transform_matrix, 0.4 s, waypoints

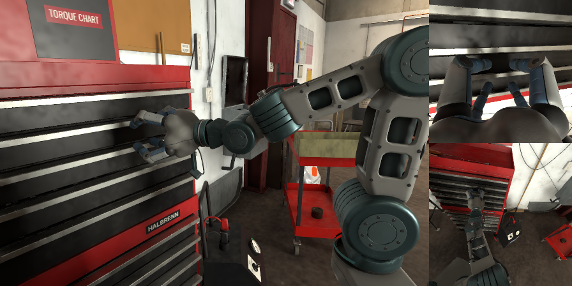R 510 352 176, 64 76 -9, -50 50 71, 56, tips 0 -37 157, 38 0 158, 0 38 157, -38 0 158. Camera -123 309 307, 95 -20 -25, -21 -98 -2
matrix: -0.581 -0.502 0.641 0.510 0.409 0.501 0.762 0.352 -0.704 0.705 -0.086 0.176; gripper: 0.056; thumb: 0.000 -0.037 0.157; index: 0.038 0.000 0.158; middle: 0.000 0.038 0.157; ring: -0.038 0.000 0.158

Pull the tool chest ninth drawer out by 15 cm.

matrix: -0.559 -0.557 0.614 0.523 0.434 0.435 0.789 0.354 -0.707 0.707 -0.001 0.198; thumb: 0.000 -0.038 0.158; middle: 0.000 0.038 0.158; ring: -0.039 0.000 0.158
